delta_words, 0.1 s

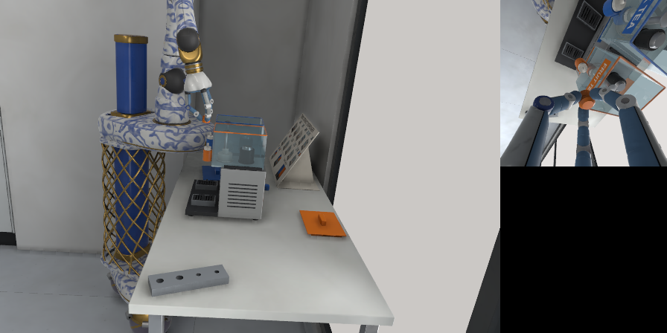R -132 278 1307, 25 97 1, 97 -25 1, 19, tips 0 -12 146, 17 9 147, -18 10 147. Base. Camera 1349, 3 32 95, 100 -9 0

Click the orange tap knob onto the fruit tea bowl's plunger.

R left 8 down 36 away 12 ccw 2 tipleft 1 close 15t500508496i484493492m517494492 B500500500
